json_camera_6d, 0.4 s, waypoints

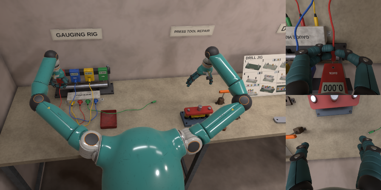R 350 -74 1326, -8 64 76, -99 4 -14, 126, tips 0 -75 146, 12 74 147, -12 74 147. L -525 -49 1365, -5 71 70, -99 3 -10, 4, tips 0 12 129, 12 -8 130, -12 -10 131. Base. Camera 1923, 5 -71 -70
{"right": {"position": [0.350, -0.074, 1.326], "rotation": [0.126, 0.764, -0.633, -0.989, 0.045, -0.142], "gripper": 0.126, "thumb": [0.000, -0.075, 0.146], "index": [0.012, 0.074, 0.147], "middle": [-0.012, 0.074, 0.147]}, "left": {"position": [-0.525, -0.049, 1.365], "rotation": [0.097, 0.702, -0.706, -0.994, 0.032, -0.104], "gripper": 0.004, "thumb": [0.000, 0.012, 0.129], "index": [0.012, -0.008, 0.130], "middle": [-0.012, -0.010, 0.131]}, "base": [0.000, 0.000, 0.000]}

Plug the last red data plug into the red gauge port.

{"right": {"position": [0.350, -0.074, 1.327], "rotation": [0.126, 0.764, -0.633, -0.989, 0.045, -0.142], "gripper": 0.126, "thumb": [0.000, -0.075, 0.146], "index": [0.012, 0.074, 0.147], "middle": [-0.012, 0.074, 0.147]}, "left": {"position": [-0.526, -0.059, 1.377], "rotation": [0.105, 0.693, -0.713, -0.993, 0.037, -0.110], "gripper": 0.000, "thumb": [0.000, -0.006, 0.116], "index": [0.012, 0.006, 0.121], "middle": [-0.012, 0.006, 0.121]}, "base": [0.000, 0.000, 0.000]}
